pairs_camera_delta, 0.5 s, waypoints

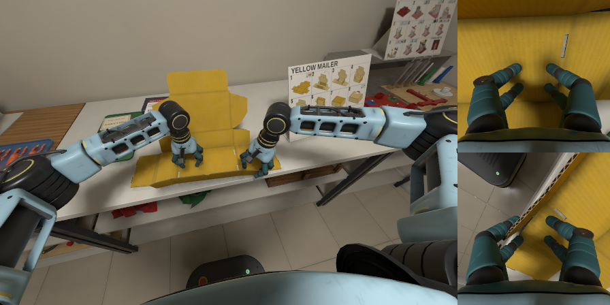R 91 55 563, -17 65 74, -74 -58 34, 36, tips 19 -26 131, 19 26 131, -19 26 131, -19 -26 131. L -153 34 601, 0 62 79, -99 8 -6, 37, tips 19 26 131, 19 -27 131, -19 -26 131, -19 26 131. Base. Head -10 50. Camera 503, 0 -64 -77

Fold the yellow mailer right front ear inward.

R: position x=-58 y=-46 z=+39 rotation rx=+3.3 ry=-10.7 rz=-12.4 thumb thumb_x=-1 thumb_y=+1 thumb_z=+0 index index_x=+0 index_y=+0 index_z=+0 middle middle_x=+0 middle_y=+1 middle_z=+0 ring ring_x=+0 ring_y=+0 ring_z=+0 | L: position x=-2 y=+10 z=+9 rotation rx=+0.3 ry=-0.1 rz=-0.2 grip=-15 thumb thumb_x=+1 thumb_y=+0 thumb_z=+1 index index_x=+0 index_y=+8 index_z=-1 middle middle_x=+0 middle_y=+0 middle_z=+0 ring ring_x=+0 ring_y=-1 ring_z=+0 | base forward=+0 left=+0 turn_left=+0.0
